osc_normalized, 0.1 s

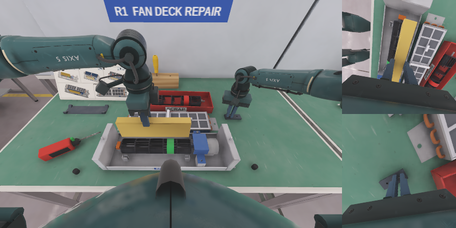R 543 -296 24, -9 -1 -100, 31 95 -4, 8. L 374 76 186, -1 -2 -100, 100 0 -1, 25. Base. Head 0 47. Camera 109 0 495, 68 0 -73, 0 -100 0

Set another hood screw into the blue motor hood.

[0.000, 0.000, 0.000, 0.000, 0.000, 0.000, 1.00, -0.074, 0.000, -0.061, 0.000, 0.000, 0.000, 0.99, 0.000, 0.000, 0.000, 0.000, 0.000]
